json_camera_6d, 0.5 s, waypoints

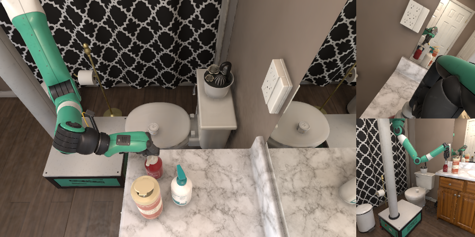R -97 114 840, 34 45 83, 94 -19 -28, 0, tips 29 55 100, 26 60 154, 8 54 93. Camera 1806, -1 -57 -82
{"arm": {"position": [-0.097, 0.114, 0.840], "rotation": [-0.029, -0.873, 0.487, 0.939, -0.190, -0.285], "gripper": 0.000, "thumb": [0.029, 0.055, 0.100], "index": [0.026, 0.060, 0.154], "middle": [0.008, 0.054, 0.093]}}

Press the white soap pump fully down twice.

{"arm": {"position": [-0.097, 0.125, 0.858], "rotation": [-0.029, -0.874, 0.485, 0.941, -0.188, -0.282], "gripper": 0.000, "thumb": [0.029, 0.055, 0.100], "index": [0.026, 0.060, 0.155], "middle": [0.009, 0.054, 0.093]}}
